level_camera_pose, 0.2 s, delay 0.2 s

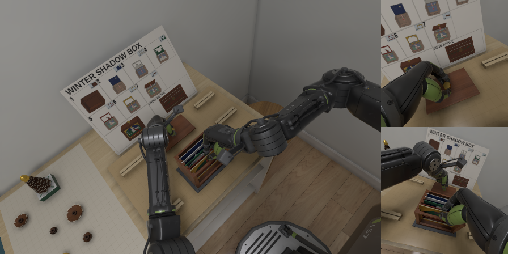R -36 595 272, -35 93 -15, -57 -8 82, 0, tips 16 39 124, 17 51 125, 7 45 62, -10 43 56, -22 42 51. L -177 683 421, 28 93 23, 66 -1 -75, 15, tips 15 -28 124, 24 -58 126, 6 -58 125, -9 -40 61, -21 -39 55. Base. Camera 728, -13 84 53, 99 15 0
R491649318465593485443492582000t500500500i500500500m500500500r500500500l500500500 L456671355528593523566499425015t500500500i500500500m500500500r500500500l500500500 B500500500

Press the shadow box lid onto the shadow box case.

Rt500499500i500501500l501500500 L456666355528593523566499425001t502482495i498510497m500506498r499499497l500499497
